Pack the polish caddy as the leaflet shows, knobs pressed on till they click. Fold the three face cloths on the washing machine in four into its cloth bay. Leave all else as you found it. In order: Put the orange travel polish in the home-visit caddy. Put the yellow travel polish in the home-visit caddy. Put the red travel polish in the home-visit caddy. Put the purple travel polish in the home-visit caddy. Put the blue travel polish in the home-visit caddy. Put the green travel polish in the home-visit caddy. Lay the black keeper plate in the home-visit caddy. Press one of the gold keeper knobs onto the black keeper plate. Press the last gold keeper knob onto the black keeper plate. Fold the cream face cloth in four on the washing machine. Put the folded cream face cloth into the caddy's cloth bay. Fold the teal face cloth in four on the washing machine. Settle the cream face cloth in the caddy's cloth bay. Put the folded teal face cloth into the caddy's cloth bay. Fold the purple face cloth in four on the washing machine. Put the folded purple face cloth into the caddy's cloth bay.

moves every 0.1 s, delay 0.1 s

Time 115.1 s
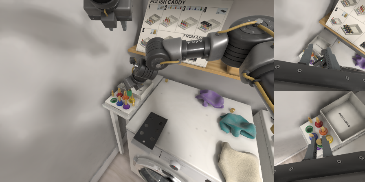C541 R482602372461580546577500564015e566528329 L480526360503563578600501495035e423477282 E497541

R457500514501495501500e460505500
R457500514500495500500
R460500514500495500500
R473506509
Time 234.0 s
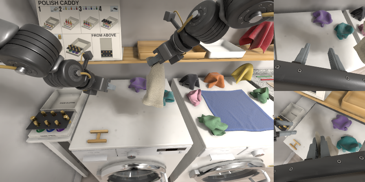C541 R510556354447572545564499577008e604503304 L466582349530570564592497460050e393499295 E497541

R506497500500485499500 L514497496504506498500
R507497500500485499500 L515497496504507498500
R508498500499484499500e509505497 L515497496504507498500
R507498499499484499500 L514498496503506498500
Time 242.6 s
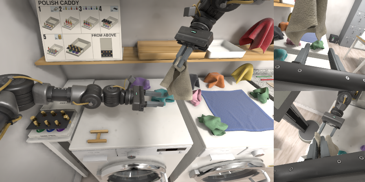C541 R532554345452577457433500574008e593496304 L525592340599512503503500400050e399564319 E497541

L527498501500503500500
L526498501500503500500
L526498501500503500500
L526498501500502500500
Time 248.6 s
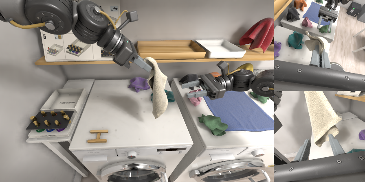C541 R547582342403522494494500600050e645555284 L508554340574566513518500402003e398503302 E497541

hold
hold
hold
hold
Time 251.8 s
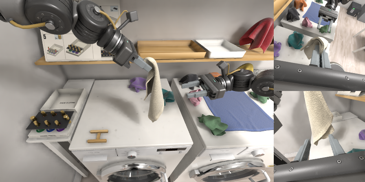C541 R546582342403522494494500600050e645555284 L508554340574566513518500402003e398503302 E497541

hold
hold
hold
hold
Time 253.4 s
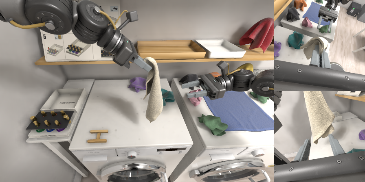C541 R546582342403522494494500600050e645555284 L508554340574566513518500402003e398503302 E497541

hold
hold
hold
hold
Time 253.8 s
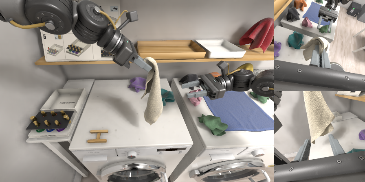C541 R546582342403522494494500600050e645555284 L508554340574566513518500402003e398503302 E497541

hold
hold
hold
hold
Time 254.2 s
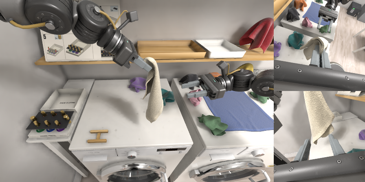C541 R546582342403522494494500600050e645555284 L508554340574566513518500402003e398503302 E497541

hold
hold
hold
hold
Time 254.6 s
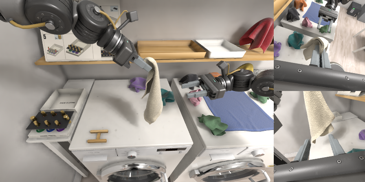C541 R546582342403522494494500600050e645555284 L508554340574566513518500402003e398503302 E497541

hold
hold
hold
hold
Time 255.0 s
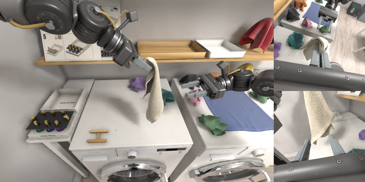C541 R546582342403522494494500600050e645555284 L508554340574566513518500402003e398503302 E497541

hold
hold
hold
hold
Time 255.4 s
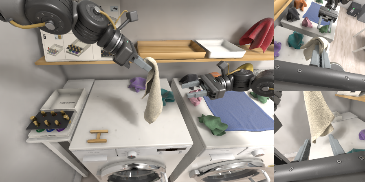C541 R546582342403522494494500600050e645555284 L508554340574566513518500402003e398503302 E497541

hold
hold
hold
hold
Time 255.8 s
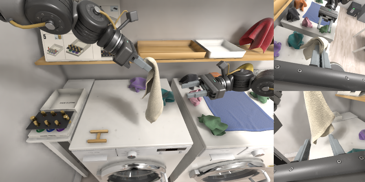C541 R546582342403522494494500600050e645555284 L508554340574566513518500402003e398503302 E497541

hold
hold
hold
hold
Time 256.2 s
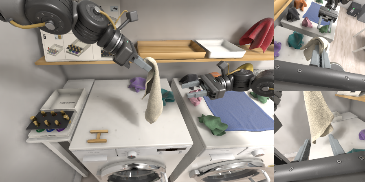C541 R546582342403522494494500600050e645555284 L508554340574566513518500402003e398503302 E497541

hold
hold
hold
hold
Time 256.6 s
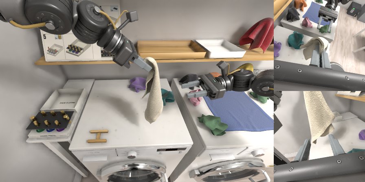C541 R546582342403522494494500600050e645555284 L508554340574566513518500402003e398503302 E497541

hold
hold
hold
hold
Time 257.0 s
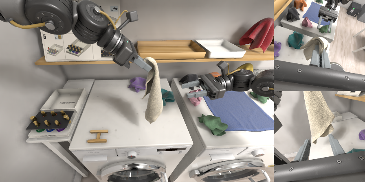C541 R546582342403522494494500600050e645555284 L508554340574566513518500402003e398503302 E497541

hold
hold
hold
hold
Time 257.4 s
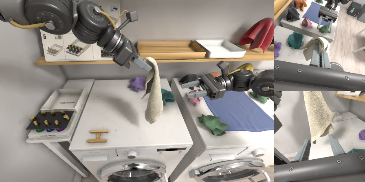C541 R546582342403522494494500600050e645555284 L508554340574566513518500402003e398503302 E497541

hold
hold
hold
hold
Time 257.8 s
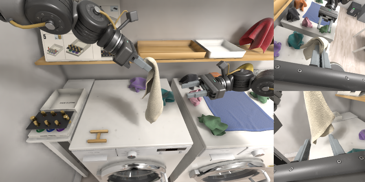C541 R546582342403522494494500600050e645555284 L508554340574566513518500402003e398503302 E497541

hold
hold
hold
hold
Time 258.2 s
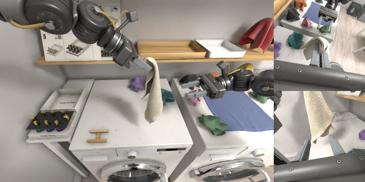C541 R546582342403522494494500600050e645555284 L508554340574566513518500402003e398503302 E497541

hold
hold
hold
hold
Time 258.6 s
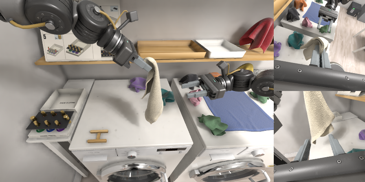C541 R546582342403522494494500600050e645555284 L508554340574566513518500402003e398503302 E497541

hold
hold
hold
hold
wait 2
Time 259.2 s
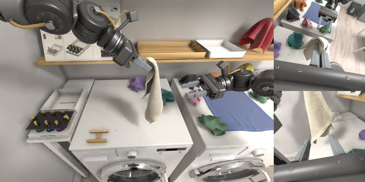C541 R546582342403522494494500600050e645555284 L508554340574566513518500402003e398503302 E497541

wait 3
L499500500500500501500
L499501500500501501500
L498501499501503503500
L497502498501504504500
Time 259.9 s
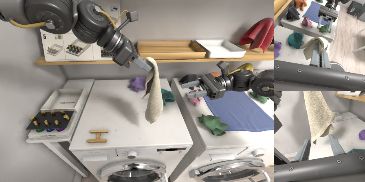C541 R546582342403522494494500600050e645555284 L507554340574566513517500402003e398503302 E497541

L496503498501506506500
L495504497502507507500
L494505497502509508500
L493505497503510509500
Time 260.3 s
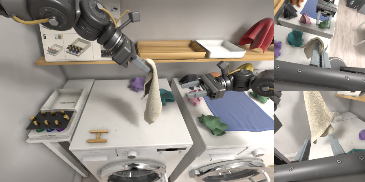C541 R546582342403522494494500600050e645555284 L506555339569571509510503400003e401501301 E497541

L492506497503511511500
L491506497503512512500
L491506497503513512500
L490506497503514512500
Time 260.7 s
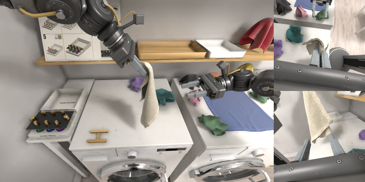C541 R547582342403522494494500600050e645555284 L503557338560580502494506400003e406497300 E497541

L490507497503514513500
L489507497503514513500
L490507496504514513500
L489506497503514513500
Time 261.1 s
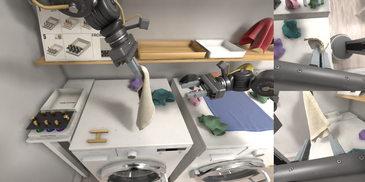C541 R546582342403522494494500600050e645555284 L499560337545589495475508404003e415491297 E497541

L489506497503514513500
L490505498503513512500
L491505498503512511500
L491505498503511510500
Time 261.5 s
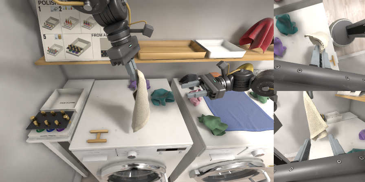C541 R546583342403522494494500600050e645555284 L495562336528596492456506410003e425486294 E497541

L492504498502510509500
L493503499502509508500
L494503500502507507500
L495502499501506506500
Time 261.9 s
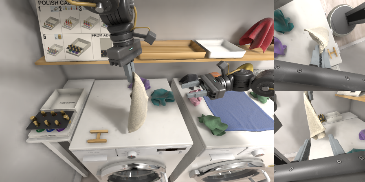C541 R546582342403522494494500600050e645555284 L491564335513599493442502418003e435482290 E497541

L497501499501504504500
L498501499
L499501500500501501500
hold
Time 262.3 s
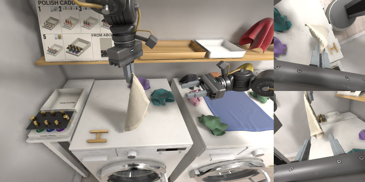C541 R546583342403522494494500600050e645555284 L490565335508599494439500421003e438482289 E497541

hold
hold
hold
hold
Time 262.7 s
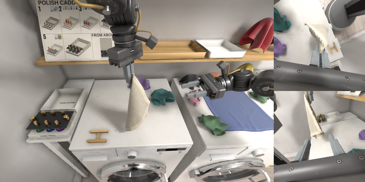C541 R546583342403522494494500600050e645555284 L490565335507599493438499421003e438482289 E497541

L499499499
L498499499
hold
hold
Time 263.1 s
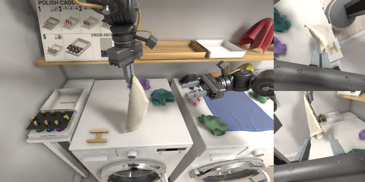C541 R546582342403522494494500600050e645555284 L490565335508599493439499421003e438482289 E497541

hold
hold
hold
hold
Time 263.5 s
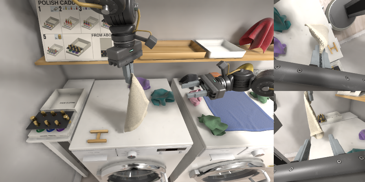C541 R546582342403522494494500600050e645555284 L490565335508599493439499421003e438482289 E497541

hold
hold
hold
hold
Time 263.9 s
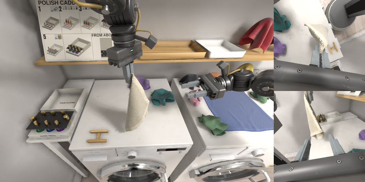C541 R546582342403522494494500600050e645555284 L490565335508599493439499421003e438482289 E497541

hold
hold
hold
hold
hold
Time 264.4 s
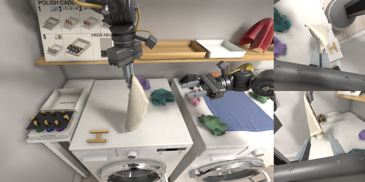C541 R546582342403522494494500600050e645555284 L490565335508599493439499421003e438482289 E497541

hold
hold
hold
hold
hold
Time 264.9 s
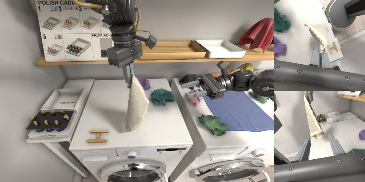C541 R546582342403522494494500600050e645555284 L490565335508599493439499421003e438482289 E497541

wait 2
R495503500500498501500
R488506501499495502497
R477512503499491504500
R468517504499488505500
